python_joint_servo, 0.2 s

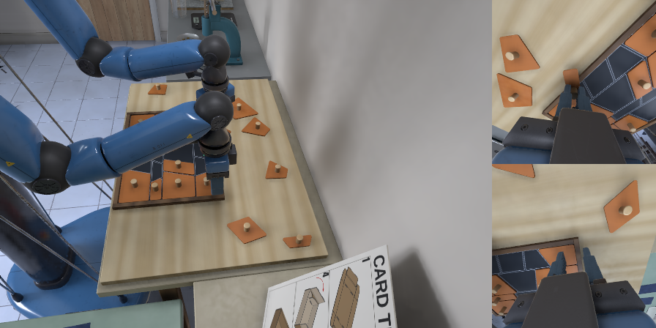R joints -10 13 96 0 -109 8, 504 -139 77, 0 1 -100, 3 -100 -1, 35. L joints -18 18 90 0 -107 -40, 523 73 82, 1 0 -100, -84 -54 -1, 14. Torso joints 732. Base. Camera 473 -619 682, 14 66 -74, 99 -14 6
right.servo_j([-0.177, 0.226, 1.681, 0.005, -1.901, 0.145])
right.gripper.move(0.035)
left.servo_j([-0.313, 0.319, 1.564, -0.002, -1.872, -0.693])
left.gripper.move(0.014)
torso.move(0.732)
base.move(0.000, 0.000, 0.000)

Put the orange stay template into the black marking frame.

right.servo_j([-0.119, 0.256, 1.638, -0.003, -1.888, -0.002])
left.servo_j([-0.353, 0.244, 1.670, 0.000, -1.912, -0.208])
left.gripper.move(0.000)
